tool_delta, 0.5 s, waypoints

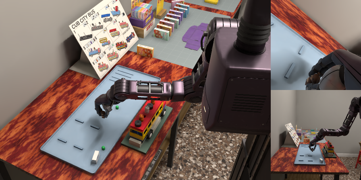R -128 926 907, 0 100 0, -81 0 59, 11, tips 13 27 105, 20 51 106, 5 50 105, -8 34 51, -18 33 46. Base. Camera 987, 0 66 75, 100 0 0

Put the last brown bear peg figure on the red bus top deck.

R486453466500500405489t501507498i499495499m500495498r500500498l500501498 B500500500
